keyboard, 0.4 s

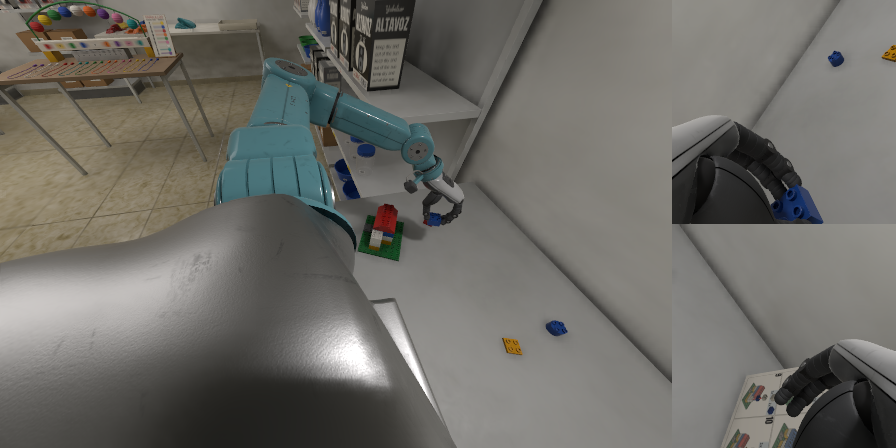R 449 346 -289, 0 100 0, 88 0 48, 51, tips 15 14 124, 21 80 125, 4 79 125. L 271 443 414, 0 100 0, -98 0 19, 26, tips 15 -26 124, 24 -66 126, 7 -67 125. Base. Head 78 49. Camera 583, 0 75 66, 100 0 0

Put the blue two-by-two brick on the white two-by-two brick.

L> a53 r3 s4 e3 x15 thumb 0 1 1
